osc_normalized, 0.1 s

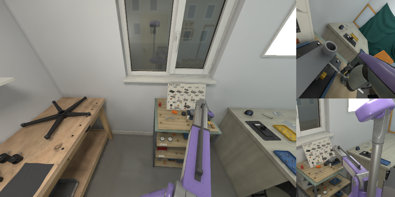R 562 -558 60, -6 1 -100, -25 -97 0, 4, tips 15 38 122, 24 57 122, 6 57 123, -8 29 64, -17 31 56. Base. Camera 41 149 798, 79 -18 -59, -23 -97 0

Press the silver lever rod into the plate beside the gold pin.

[0.000, 0.000, 0.000, 0.000, 0.000, 0.000, 1.00, 0.000, 0.000, 0.000, 0.000, 0.000, 0.000, 0.000, 0.000, 0.000, 0.000, 0.000, 0.000, 0.000, 0.000, 0.000, 0.000, 0.000, 0.000]
